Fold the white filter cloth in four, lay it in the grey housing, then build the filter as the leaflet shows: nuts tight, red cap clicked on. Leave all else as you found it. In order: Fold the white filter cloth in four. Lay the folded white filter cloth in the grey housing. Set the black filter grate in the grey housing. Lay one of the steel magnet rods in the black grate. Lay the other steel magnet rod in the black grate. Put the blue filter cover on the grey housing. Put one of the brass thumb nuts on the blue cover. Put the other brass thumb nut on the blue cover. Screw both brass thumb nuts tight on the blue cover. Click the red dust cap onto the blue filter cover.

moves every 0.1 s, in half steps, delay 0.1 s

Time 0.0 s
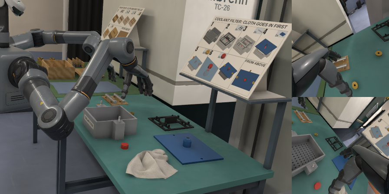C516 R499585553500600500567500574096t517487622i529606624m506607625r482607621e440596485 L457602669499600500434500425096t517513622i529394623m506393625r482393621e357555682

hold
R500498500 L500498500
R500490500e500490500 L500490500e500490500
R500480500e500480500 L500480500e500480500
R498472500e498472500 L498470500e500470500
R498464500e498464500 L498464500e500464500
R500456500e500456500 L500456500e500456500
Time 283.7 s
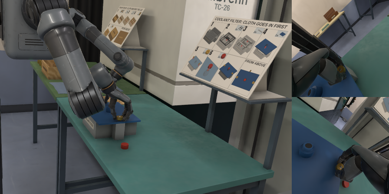C516 R485616569499600501597501525021t517528623i525564624m506566624r486560621e465571471 L458617621501600500597499525020t518472623i525435624m506436625r486441621e415523653

R500496498498520498500 L500498494500522500500
Rt505528489i499486495m500488496
Rt504522493i499489497m500490497
Rt503517495i499491497m500493497 Lt501477492i499513496m500508497
R500498498500496500500t500505499i500497499m500498499 L500498496500498500500t500493498i500504499m500503499
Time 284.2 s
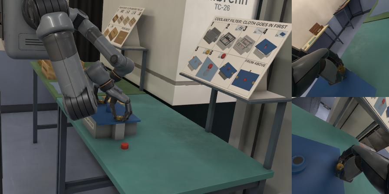C516 R485616568499600500600501499021t517528623i525565624m506566625r486560621e460575478 L458617621500600500600500499020t518472623i525435624m506436625r486441621e418523652

R500498498500494500500t499500500i500500499m500501500r500501500 L500498496500494500500t500501500i500499500m500499500r500499500
R500498498500494500500t500499500i500501500m500501500r500502500 L500498496500492500500t500501500i500499500m500499500r500498500
R500498498500494500500t500499500i500501500m500502500r500503500 L500498496500494500500t500501500i500498500m500498500r500497500
R498500498500492500500t500499499i500502500m500502499r500503500 L500498496500494500500t500501500i500498500m500498500r500497500
R498500498500482500500t500494499i501506500m500506499r499508500 L500500498500484500500t500506500i501494500m500494500r499492500
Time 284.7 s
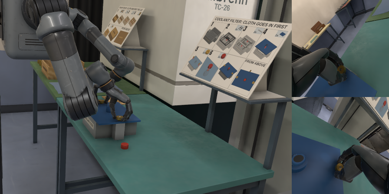C516 R485616568500600500600500503026t517525624i525566624m506568625r486562621e460575477 L458617620500600500600500503025t518475623i525432625m506434625r486439621e417523652

R500500500500448500500t500492500i501509500m500506500r499510500e538468455 L500500500500448500500t499508500i501492500m500493500r499490500
R500500500498414500500t500495500i501506500m500504500r499509500 L500500500500414500500t499506500i501494500r499490500
R500500498498400502500i500502500 L502500500500398500500t499502500i500499500e454496522
R498500498500396502500t500501500 L500500500498394500500i500502500
R498500498502394502500e572406448 L500498502498394500500t499499500r500499500
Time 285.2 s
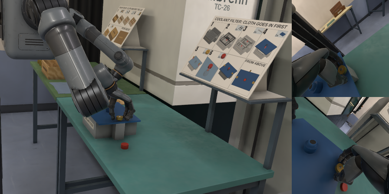C516 R486616568500600499583501555039t517519623i526574624m506574624r485573621e471564464 L458617620500600501583500556040t518482623i526424625m506427625r485427621e411523655

R498500498502396502500 L498498502498394500500
R500500498500396502500 L498500502500394500500e422474522
R502498498500400504500 L500500502500398500500
R506498498500416504500 L500500500498414498500
R506498498500430502500 L500500500498428498500
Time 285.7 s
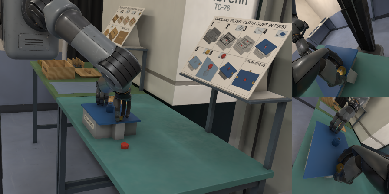C516 R485616568500600499493501600038t517520623i526574624m506574624r485574621e495533462 L458617620499600501492499600038t517481623i526426625m506426625r485426621e389518662

R502498498500436502500 L498500500500436498500
R504498500500442502500 L498500500500440498500e470474502
R504500500500448500500 L498500500500446498500
R502500500498450500500e511492539 L500500502500450500500
R498500500498450502500e502522524 L500500498500450500500
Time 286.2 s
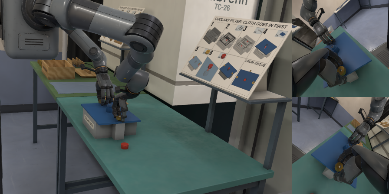C516 R486616568501600500442500582038t517520623i526574624m506574624r485574621e504518477 L458617621500600501440499580038t517481623i526426625m506426625r485426621e380512662

R498498500498448502500 L500500496500450498500e447526494
R498498500500448500500 L498500496498448498500
R498498502500448500500 L496500500500446498500
R500500502498446500500 L498500500500446498500
R502500500498434500500 L500502500500434498500
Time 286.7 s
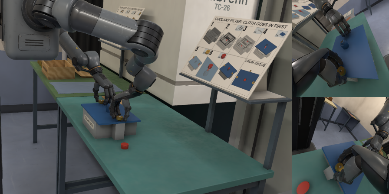C516 R485616568500600501411500545038t517520623i526574624m506574624r485574621e504523485 L458616620499600500410499544038t517481623i526426625m506426625r485426621e365523659

R502500500498418500500 L502502502502416500500
R500500500498406500500e497508585 L500500504502404500500
R500500502498400500500 L498500504502396498500
R502500502498398498500e489498585 L498500504502394498500
R502500500498396498500 L500500502502394500500
